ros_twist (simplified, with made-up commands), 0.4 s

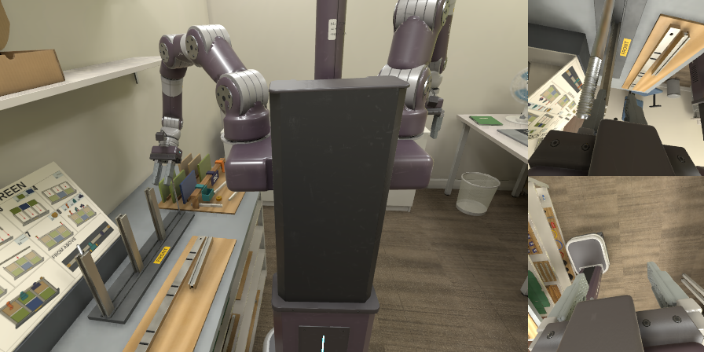R 297 -354 333, 0 0 -100, 0 -100 0, 94. L 185 512 229, -69 8 -72, -12 -99 0, 32. Base. Camera -644 83 683, 88 8 -47, 6 -100 -5

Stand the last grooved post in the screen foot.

right_twist: {linear: {x: 0.000, y: -0.002, z: -0.001}, angular: {x: 0.00, y: 0.00, z: 0.00}}
right_gripper: {position: 0.094}
left_twist: {linear: {x: -0.011, y: -0.206, z: 0.071}, angular: {x: -0.58, y: 0.06, z: -0.60}}
left_gripper: {position: 0.032}
cmd_vel: {linear: {x: 0.000, y: 0.000}, angular: {z: 0.000}}
